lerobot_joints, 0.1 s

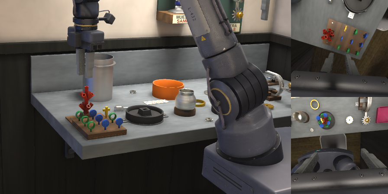R joints -35 0 3 95 -16 97 37, 308 -132 326, 0 0 -100, 0 -100 0, 110. L joints 8 18 -19 84 -13 70 -98, 437 436 158, 0 0 -100, -97 -25 0, 30. Torso joints 502. Base. Camera -792 911 499, 84 -46 -29, -46 -88 6
{"right_j1.pos": -34.7, "right_j2.pos": -0.2, "right_j3.pos": 2.5, "right_j4.pos": 95.1, "right_j5.pos": -16.0, "right_j6.pos": 97.4, "right_j7.pos": 36.9, "right_grip.pos": 100, "left_j1.pos": 8.0, "left_j2.pos": 18.3, "left_j3.pos": -19.0, "left_j4.pos": 84.3, "left_j5.pos": -13.1, "left_j6.pos": 70.1, "left_j7.pos": -97.8, "left_grip.pos": 27, "t1.pos": 501.8, "forward.pos": 0.0, "left.pos": 0.0, "turn_left.pos": 0.0}

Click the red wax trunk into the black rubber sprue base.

{"right_j1.pos": -34.7, "right_j2.pos": -0.3, "right_j3.pos": 2.5, "right_j4.pos": 95.1, "right_j5.pos": -16.0, "right_j6.pos": 97.4, "right_j7.pos": 36.9, "right_grip.pos": 100, "left_j1.pos": 7.9, "left_j2.pos": 22.6, "left_j3.pos": -16.5, "left_j4.pos": 81.3, "left_j5.pos": -13.1, "left_j6.pos": 69.7, "left_j7.pos": -103.7, "left_grip.pos": 27, "t1.pos": 501.8, "forward.pos": 0.0, "left.pos": 0.0, "turn_left.pos": 0.0}
